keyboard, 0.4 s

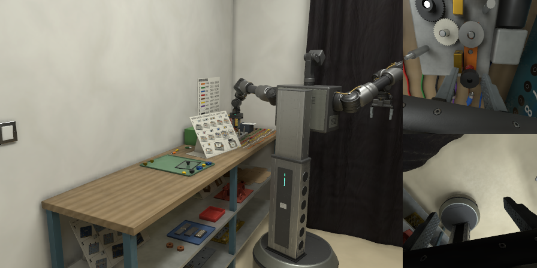R 1235 356 2265, 0 100 0, 70 0 -72, 110. L 303 532 2860, 0 100 0, -82 0 57, 39. Base. Camera 612, 0 20 98, 100 0 0

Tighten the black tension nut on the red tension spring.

L> q25 x39
